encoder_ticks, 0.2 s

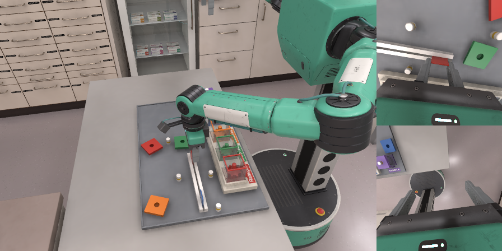R joints 123 61 -93 124 -62 102 -114, 416 -268 317, 0 0 -100, 0 -100 0, 110. L joints 97 49 -109 101 -88 76 -131, 591 277 47, 0 1 -100, -3 -100 -1, 35. Torso joints 664. Base. Camera 709 896 716, -12 -74 -66, -98 19 -3
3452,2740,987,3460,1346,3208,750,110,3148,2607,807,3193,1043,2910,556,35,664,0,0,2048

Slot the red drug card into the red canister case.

3452,2740,987,3460,1346,3208,750,110,3159,2610,813,3197,1051,2923,556,29,664,0,0,2048
